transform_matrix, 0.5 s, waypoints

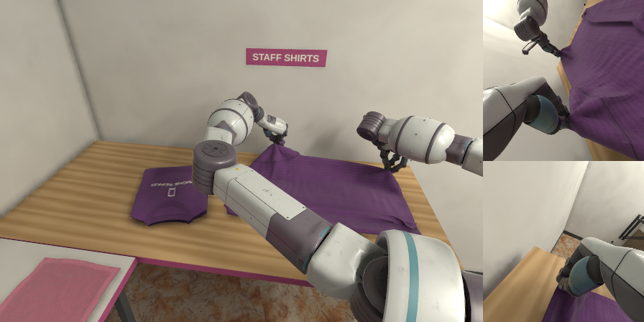R 895 129 878, 23 0 -97, 17 -98 4, 0, tips 19 52 153, 30 61 154, 5 63 154. L 864 604 936, 54 4 -84, -15 99 -5, 0, tips 22 -51 154, 31 -68 156, 7 -55 151. Base. Camera -284 340 1573, 79 30 -54, 34 -94 -2
right matrix: 0.960 0.169 0.225 0.895 0.173 -0.985 0.000 0.129 0.222 0.039 -0.974 0.878; gripper: 0.000; thumb: 0.019 0.052 0.153; index: 0.030 0.061 0.154; middle: 0.005 0.063 0.154
left matrix: -0.829 -0.150 0.538 0.864 -0.150 0.988 0.043 0.604 -0.538 -0.045 -0.842 0.936; gripper: 0.000; thumb: 0.022 -0.051 0.154; index: 0.031 -0.068 0.156; middle: 0.007 -0.055 0.151
base: 0.000 0.000 0.000

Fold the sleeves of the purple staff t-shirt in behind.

right matrix: 0.931 0.167 0.326 0.856 0.167 -0.986 0.028 0.121 0.326 0.029 -0.945 0.895; thumb: 0.026 0.084 0.138; index: 0.029 0.040 0.144; middle: 0.006 0.053 0.148
left matrix: -0.784 -0.140 0.604 0.789 -0.139 0.989 0.048 0.589 -0.604 -0.047 -0.795 0.974; thumb: 0.024 -0.078 0.142; index: 0.029 -0.044 0.147; middle: 0.007 -0.052 0.151
